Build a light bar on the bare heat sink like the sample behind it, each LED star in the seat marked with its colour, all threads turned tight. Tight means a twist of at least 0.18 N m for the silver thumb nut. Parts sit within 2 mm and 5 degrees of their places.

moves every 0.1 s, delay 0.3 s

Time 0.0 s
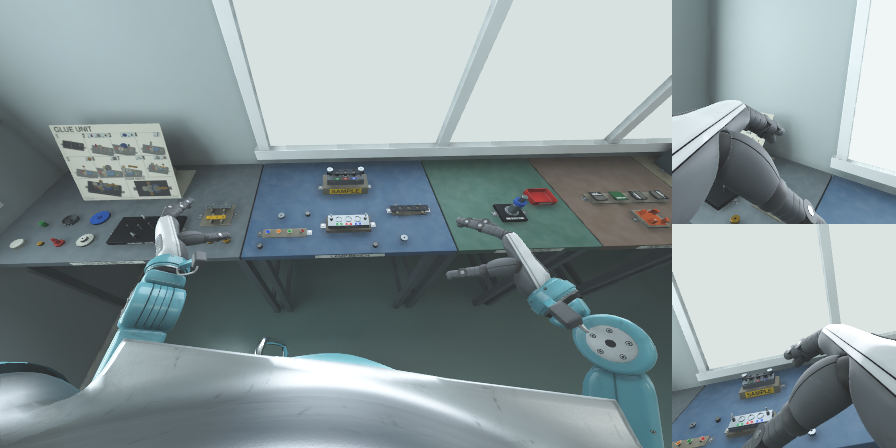C553 R565595307425549544536475590096t515488623i521606624m504606625e581604198 L428601330528553580575540448096t515512623i521394624m504394625e420601209 E506553

hold
B504499502
B514496506
B527492511
B540489516
B550486519
B556485522
B558484523
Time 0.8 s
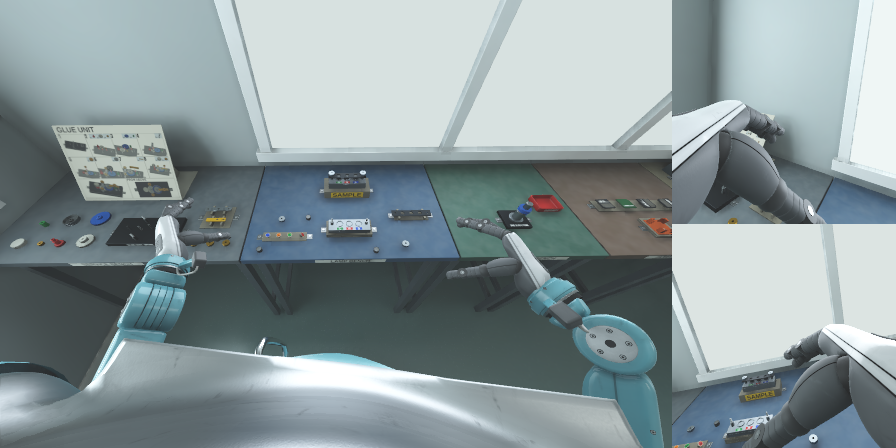C553 R565594307425549544536475590096t515488623i521606624m504606625e581604196 L428601330528553580575540448096t515512623i521394624m504394625e419601208 E506553

B556485523
B550486520
B542488517
B531491513
B518495507
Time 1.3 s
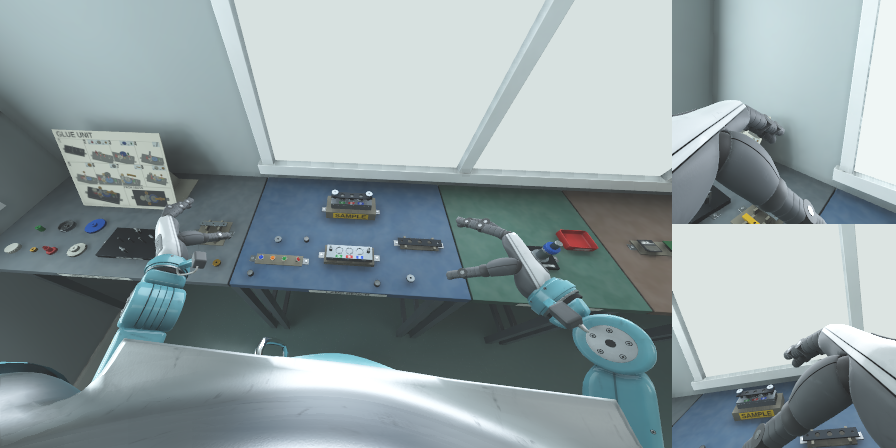C553 R565595307425550543536476590096t515488623i521606624m504606625e581603197 L428601330528553580575540448096t515512623i521394624m504394625e420601208 E506553

hold
hold
hold
hold
hold
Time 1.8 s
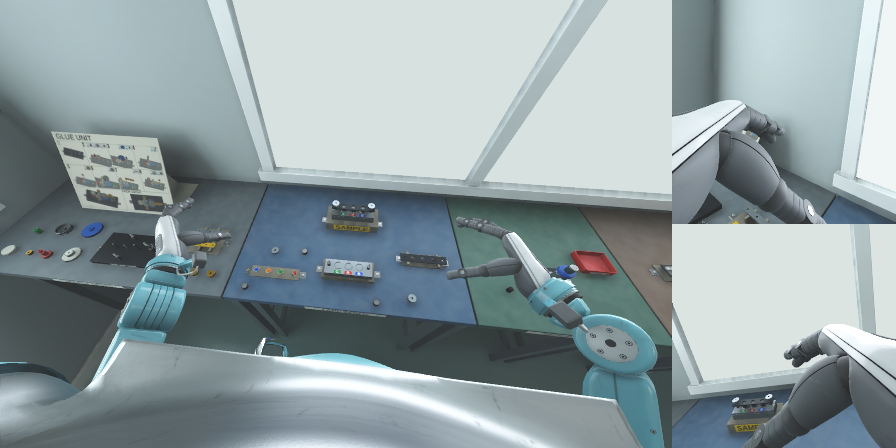C553 R565595307425550543536476590096t515488623i521606624m504606625e582603198 L428601330528553580575540448096t515512623i521394624m504394625e420601208 E506553

hold
hold
hold
R500503500e505501498 L500503500e509505499
R500509501e512504496 L500509501e520514498
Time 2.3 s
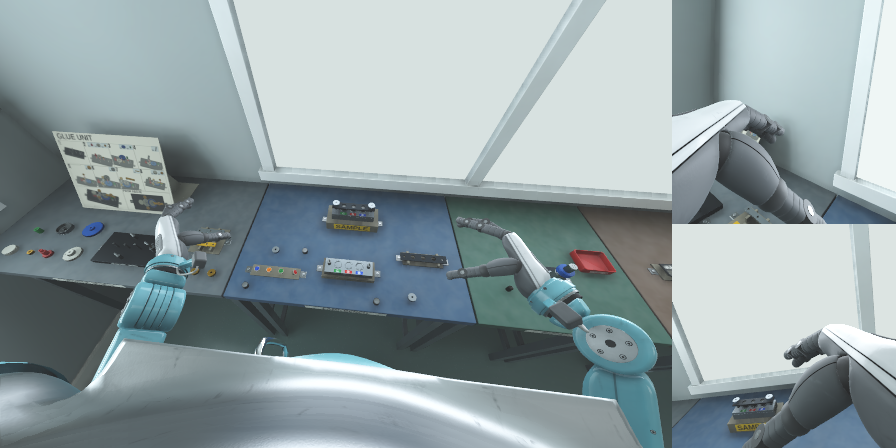C553 R565595307425549544536475590096t515488623i521606624m504606625e581604198 L428601330528553580575540448096t515512623i521394624m504394625e420601208 E506553

R500517500e515509496 L501516500e525522499
R501523500e515513495 L500522500e525525499
R500527500e514513495 L500527500e525525499
R500524500e511514496 L500525500e519523500
R500522500e509515498 L500523500e514522500
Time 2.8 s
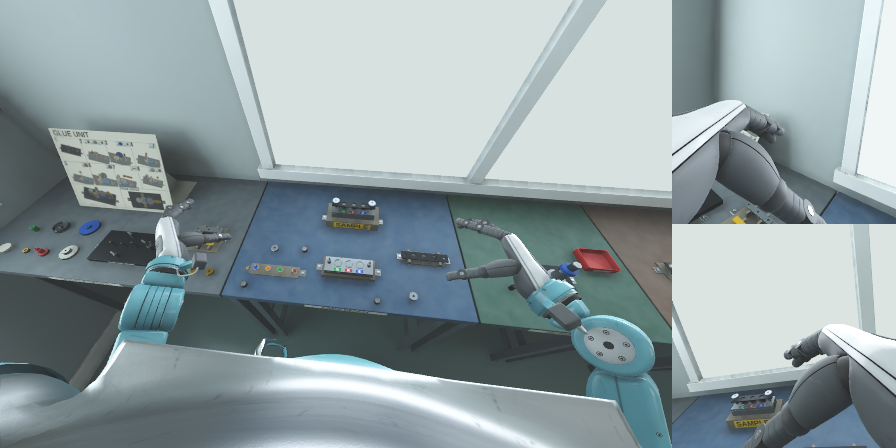C553 R565596307425550544536475590096t515488623i521606624m504606625e587601195 L428602330528553580575540448096t515512623i521394624m504394625e429603207 E506553

R500521500e508516498 L499521500e511522501
R500521500e508516499 L500520500e509522501
R500520500e508516499 L500520500e509522501
R500521500e508515499 L500522500e510522501
R500521500e509515499 L500521500e511521502
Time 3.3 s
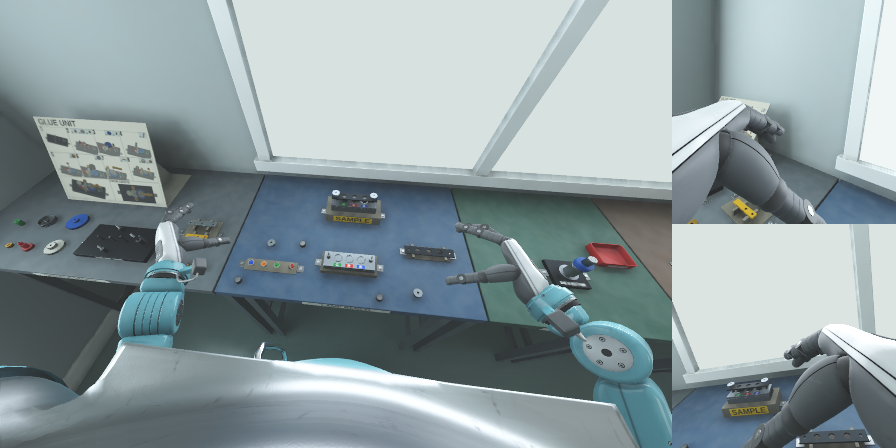C553 R565597305425549544536475590096t515488623i521606624m504606625e591597192 L428603328528553580575540448096t515512623i521394624m504394625e436602206 E506553

R500520500e510514499 L500520500e511521502
R500517500e510514500 L500516500e510521503
R500510500e510510500 L500510500e509517503
R500503500e507503500 Le508508502
Re504498500
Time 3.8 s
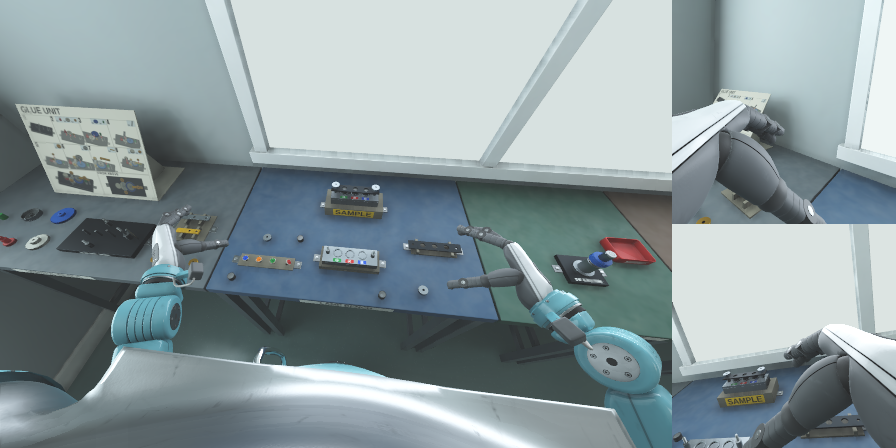C553 R564596303425550544536475590096t515488623i521606624m504606625e595593189 L428602326528553580575540448096t515512623i521394624m504394625e441602204 E506553

hold
hold
hold
E497497
E485488
E475480
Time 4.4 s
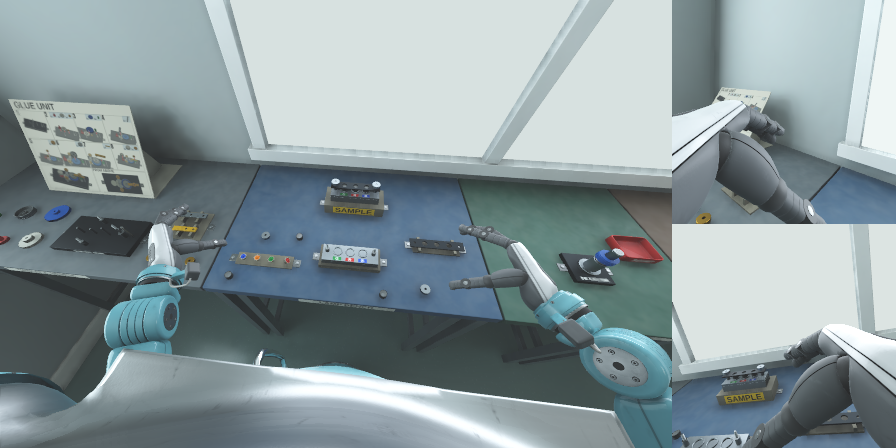C553 R564594302425549544536475590096t515488623i521606624m504606625e598592189 L428601325528553580575540448096t515512623i521394624m504394625e444603204 E506553

E475480
hold
hold
hold
hold
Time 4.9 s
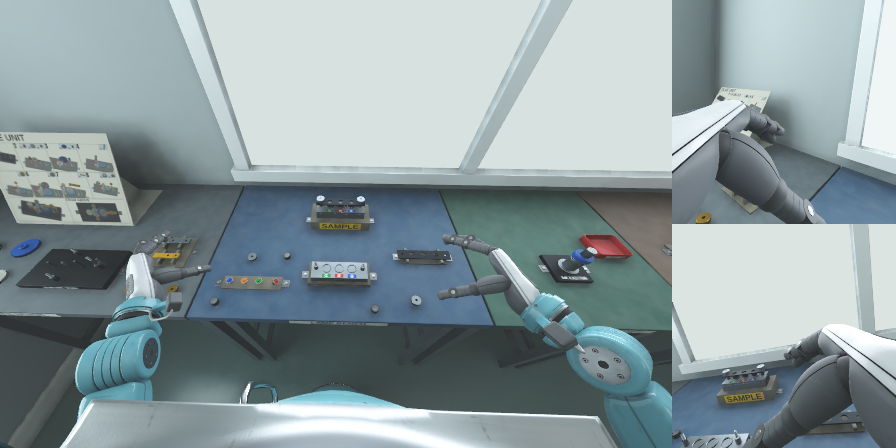C548 R557596306421549536527475593096t515488623i521606624m504606625e602594197 L419602316520553582580540455096t515512623i521394624m504394625e447605197 E501548

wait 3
Rm500498500
Ri498500500m500481499
Ri496500500m500456485
Ri495500500m501444462
Rm502457456
Ri498500500m502480467
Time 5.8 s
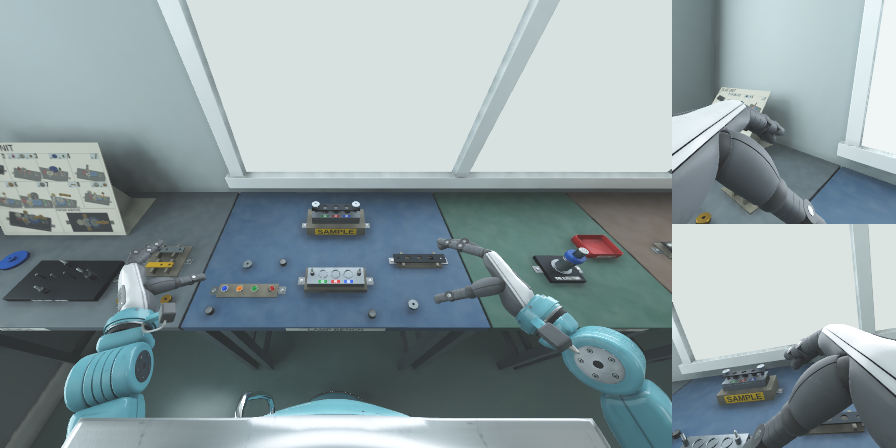C548 R557596307421549536526475593096t515488623i520606624m504595625e602594197 L418602315519553583580540456096t515512623i521394624m504394625e447605197 E500548

Rm501495486
Rm501498493
Rm500500495
Lm500502500
Li498500500m500519499
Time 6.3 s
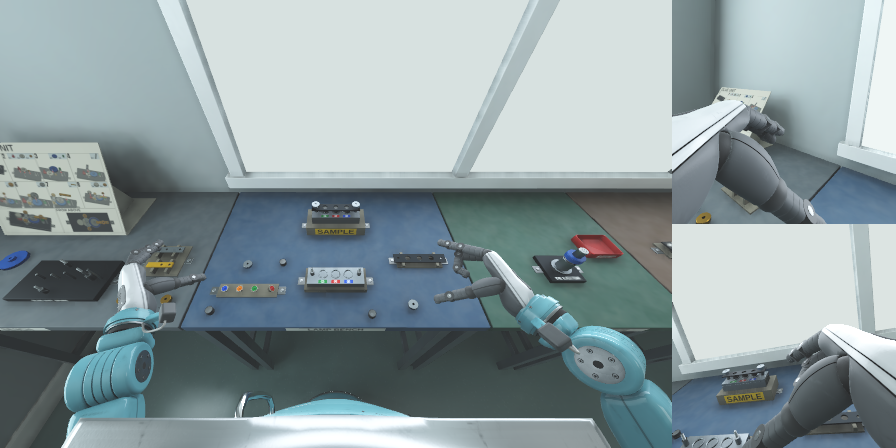C548 R557596307421549536526475593072t515488623i516605624m506543578e602594197 L418602315519553583580540456096t515512623i521394624m504394625e447605197 E500548

Li496500500m500544485
Li495500500m501556462
Lm502543456
Li498500500m502520467
Lm501505486
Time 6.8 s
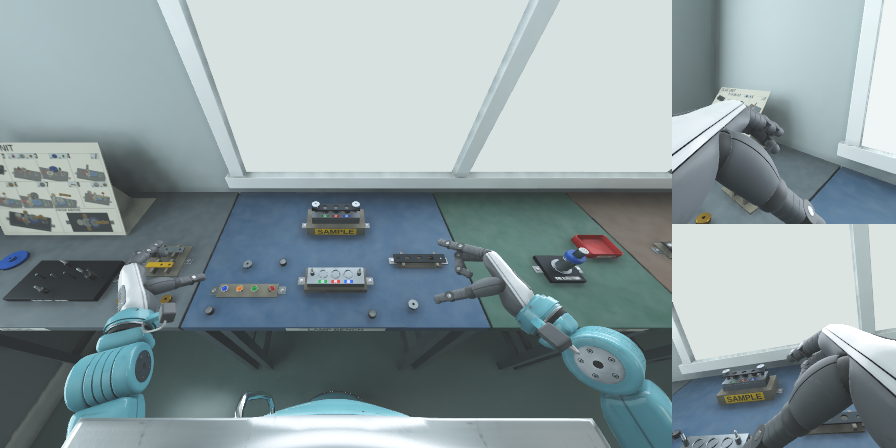C548 R557596307421549535526475593072t515488623i516605624m506544574e602594197 L418602315519553583580540456087t515512623i519395624m504426618e447605197 E500548

Lm501502493
Li499501500m500500495
R500500505499500499500t500506501i499494501 L500500505498501500500t500494501i499506501
R500501514497500497500t500511501i499489501 L501499514494503501500t500489501i500511501e475507514
R500502525495500494500t500512501i500489501 L501499523491506502500t500488501i500514499e456509524
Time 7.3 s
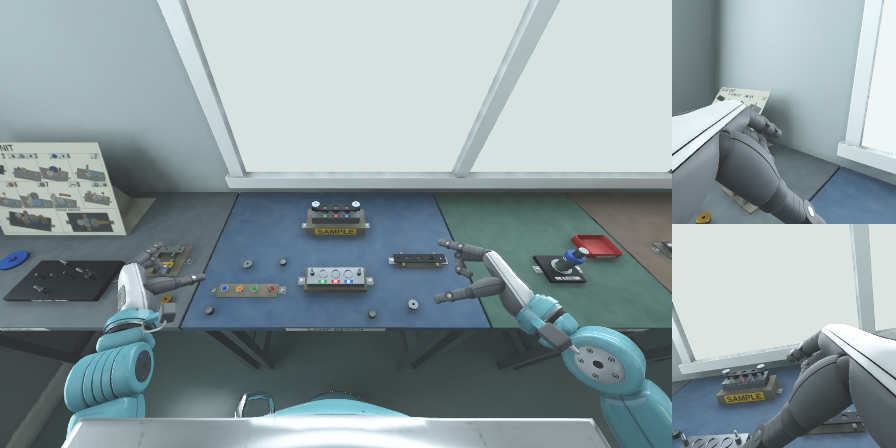C548 R557596307421549535526475593072t515488623i516605624m506544574e602594197 L418602315519553583580540456071t515512623i516395624m506457577e447605197 E500548

R500503533493500491500t500513500i500488500 L500499528488507502500t500489499i500513493e446507534
R501503532492500490500t500513500i500487500 L500499528487508503500t500489494i500513486e447503539
R502503525492500489500t500513500i500487500 L501498525486508504500t500487486i501512484e454499540
R501504516492500489500t500514500i500487500 L502498519486509505500t500489484i501510489e461495537
R501504509492499488500t500512500i500488500 L501498513487509506500t500491487i501510495e465492531
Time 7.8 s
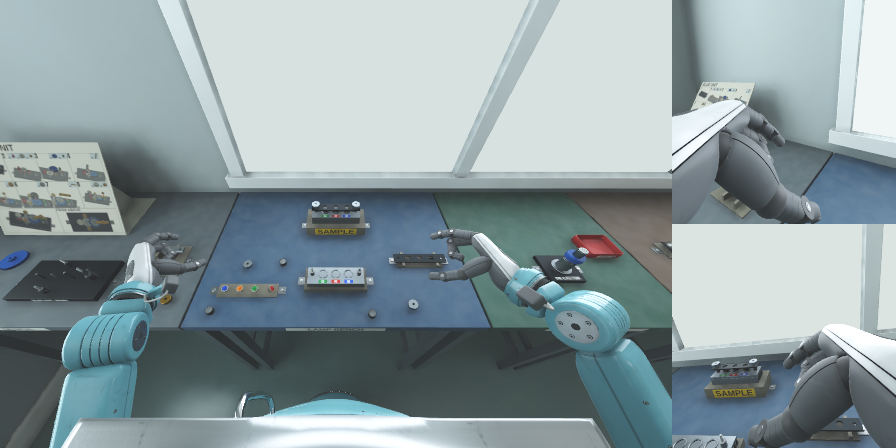C548 R557598318426560531524481595049t515503624i515590625m506544574e603599211 L419602325524565572575535444047t515498624i515414621m506457574e432608206 E500548

R501504505492499488500t500510500i500493500 L501499506487509507500t501489493i501509499
R501503504492499488500t500507500i500495500 L501498502488509507500t501490498i500505500
R500503504492499489500t500502500i500497500 L502498499488510507500t500498500i500500499
R500504505492498489500t500498500i500499500 L502499498488510508500t501496499i501505498m500500498
R500503505493498491500t501509498i501489498m500500499 L502499496488510509500t500502500i500502500m500499500
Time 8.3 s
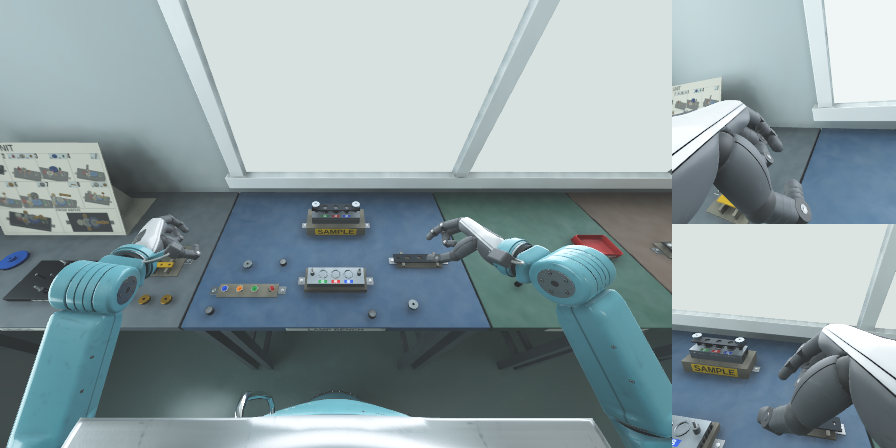C548 R558600324440578519520491598023t515520624i515573625m506543574e607599229 L419603332526583550561526425021t516480606i517430608m506457574e411605225 E500548

R501502505495498493500t500502500i500499500m500500501 L503499495489511510500t501497500m500500501
R500501503497499496500t501510498i501491498m500500499 L503499494489511510500t500496499i500504500m500500501
R500501501499500498500t499497501i499504501m500500501 L503500493490511510500t501487496i502511495m500500497
L503499492491511511500t500500499i500501500m500500499
L503499491491511511500t500502501i499496501m500500501
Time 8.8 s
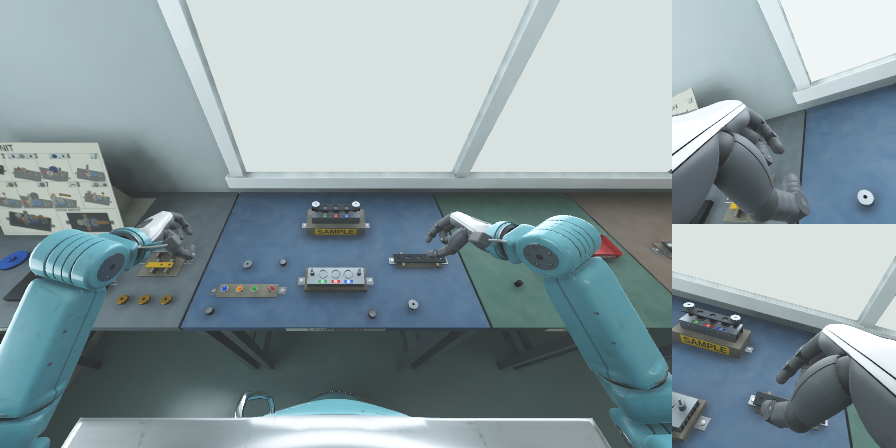C548 R559602326454588508516500599014t516526624i516567625m506543574e610596242 L420603329518595526542517411016t517476607i517433607m506456574e399598234 E500548

L503500491492510510500i499493503m500500502
Rt500499500 L502500493494509509500
L502500496496506506500
L500500498
hold
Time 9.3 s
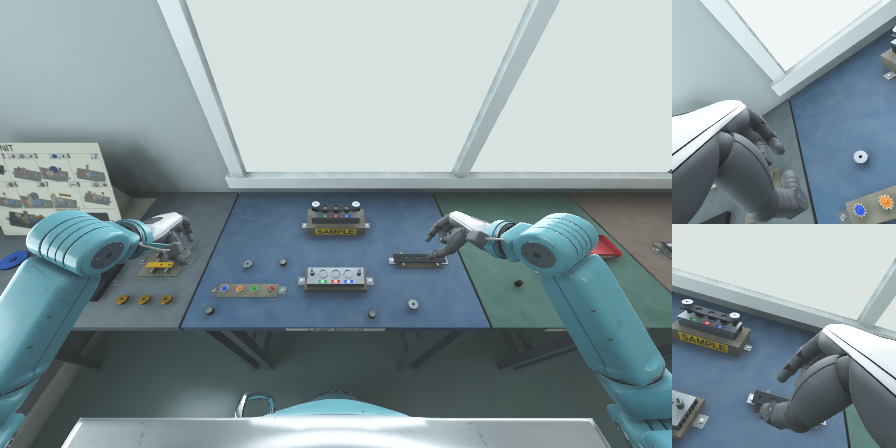C548 R559603326455589507516500599018t515524625i515570625m506543575e610596243 L421603323501600508519508402014t517474606i517433607m506456574e390590241 E500548

L500500500
hold
L500507499
L500518498
L499533496
L499546494
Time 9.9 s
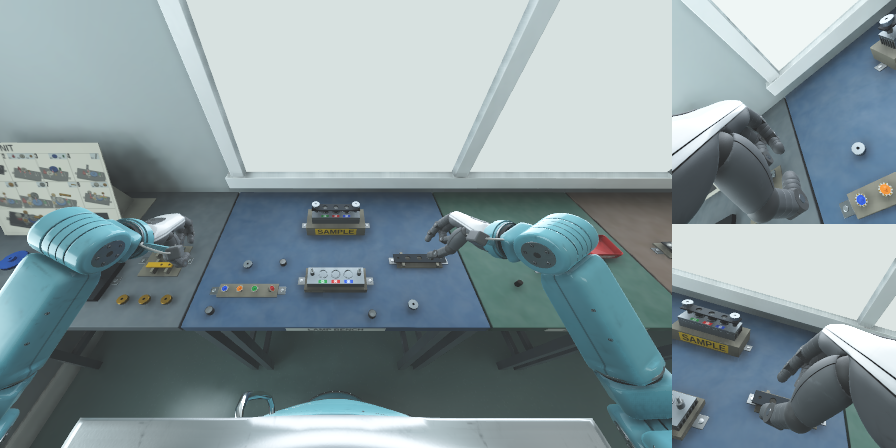C548 R559603326455589508516500599018t515523624i515570625m506543575e610596243 L421603323499600506517506402014t517474606i518433608m506456574e390590241 E500548

L498552493
L498553493
L499545494
L499533496
L499519498
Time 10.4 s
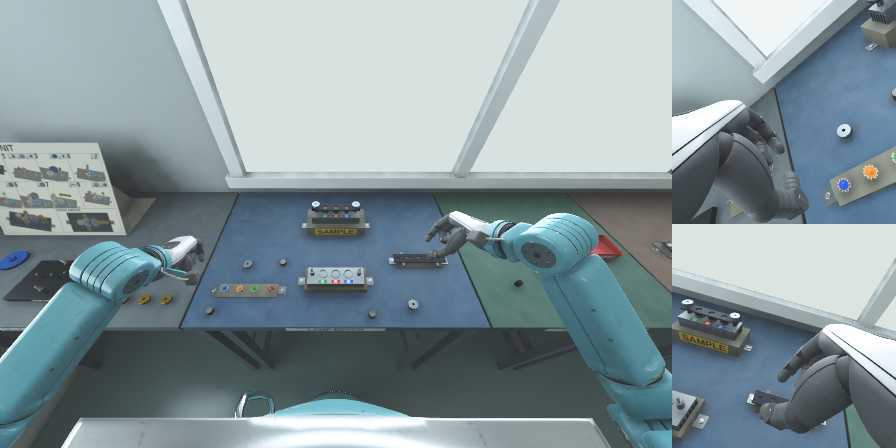C548 R559603326455589507516500599018t515523624i515570625m506543575e610596243 L420624320499600506517506402014t517474606i518433608m506456574e394595228 E500548

hold
hold
hold
L500500500
L501502501
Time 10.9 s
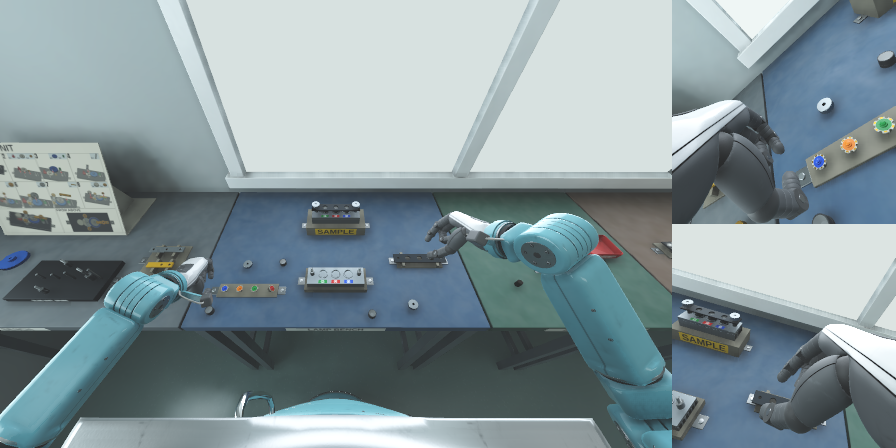C548 R559603326455589508516500599018t515523624i515570625m506543575e610596243 L420636319499600506517506402014t517474606i518433608m506456574e397596224 E500548

L505508503500501500500
L509514505
L510520505
L509522505
L505518504
L502512501
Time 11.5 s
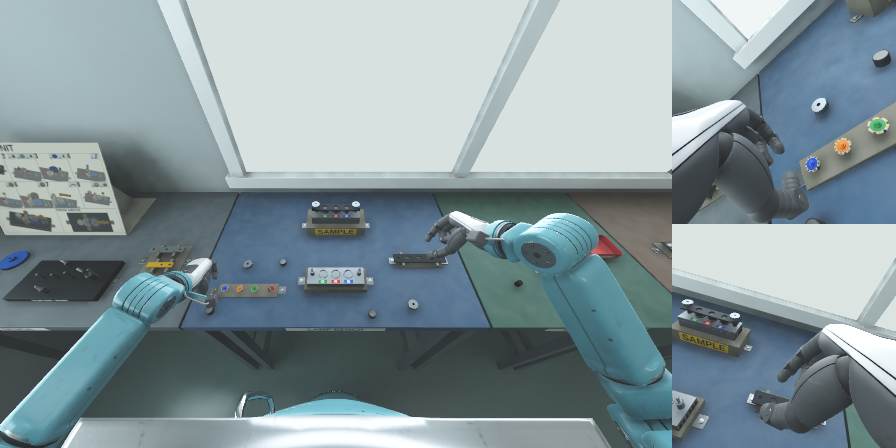C548 R559603326455589508516500599018t515523624i515570625m506543575e610596243 L423641320499600506516506402014t517474606i518433608m506456574e400599226 E500548

L500506500
hold
hold
hold
Lt500495500i500505500
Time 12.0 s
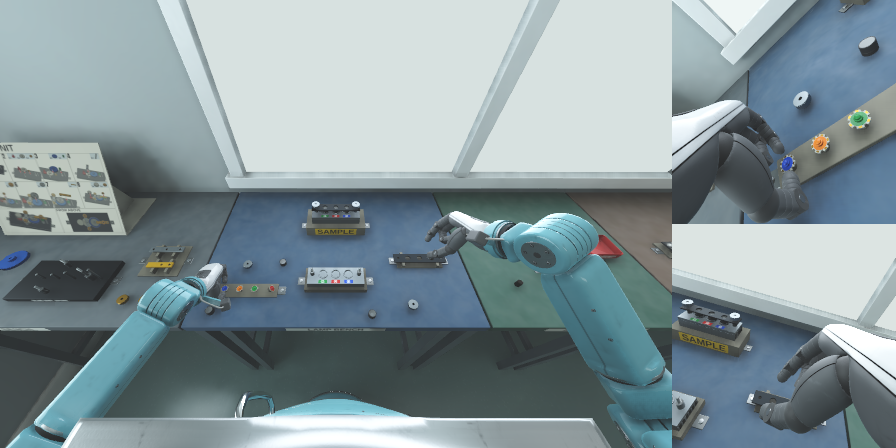C548 R559603326455589508516500599018t515523624i515570625m506543575e610596243 L425648321499600506516506402014t517474606i518433608m506456574e403601226 E500548

hold
Li500505500
Li501505500
Lt501498500i501505500
Li500502500
Lt500501499i500501499
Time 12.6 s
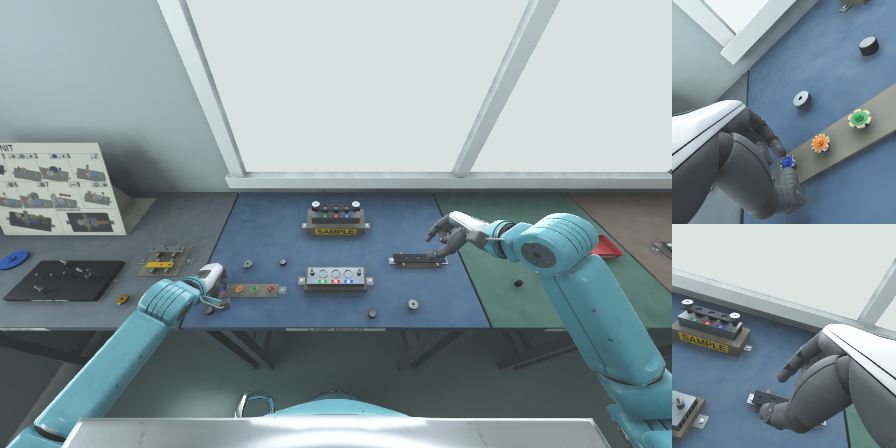C548 R559603326455589508516500599018t515523624i515570625m506543575e610596243 L424648321499600506516506402007t517469606i518438608m506456574e403601226 E500548

Lt500499498i500503498m500500497
L502495500
L504486500t500496499i500504499m500500497
L517482502i501504499m500500497
L535484504t500497499m500500497e515510514
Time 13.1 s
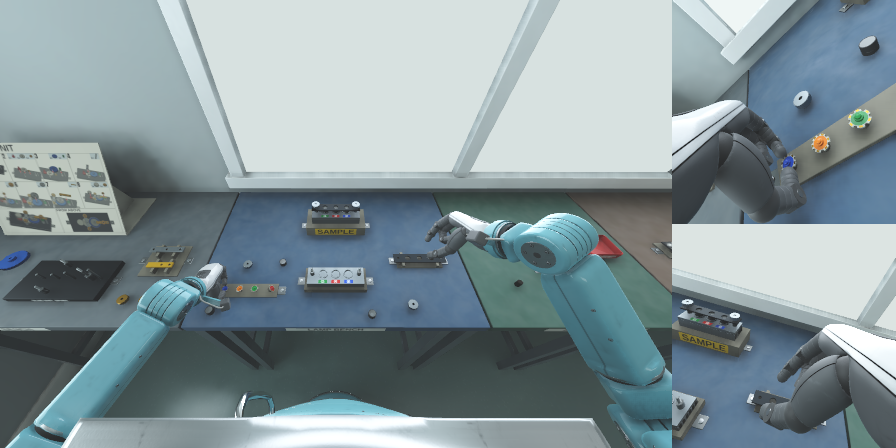C548 R559603326455589507516500599018t515523624i515570625m506543575e610596243 L424648321499600506516506402006t518470606i518440608m506456573e403601226 E500548

L548487505500501500500t500498499m500500497
L553489505i501505497m500500497
L553490505
L553489505m500500497
L554490505500501500500
